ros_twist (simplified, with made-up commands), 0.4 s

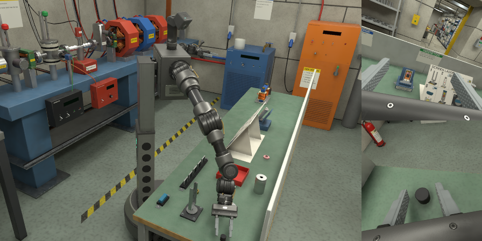R 131 -929 31, -24 -76 -61, -95 30 0, 47. L 473 416 484, 72 -69 -7, -68 -72 14, 110. Base. Camera -287 -1776 1009, 21 88 -44, 98 -21 5

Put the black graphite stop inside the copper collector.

right_twist: {linear: {x: 0.000, y: 0.000, z: 0.001}, angular: {x: 0.00, y: 0.00, z: 0.00}}
right_gripper: {position: 0.014}
left_twist: {linear: {x: 0.000, y: 0.000, z: 0.000}, angular: {x: 0.00, y: 0.00, z: 0.00}}
left_gripper: {position: 0.110}
cmd_vel: {linear: {x: 0.000, y: 0.000}, angular: {z: 0.000}}
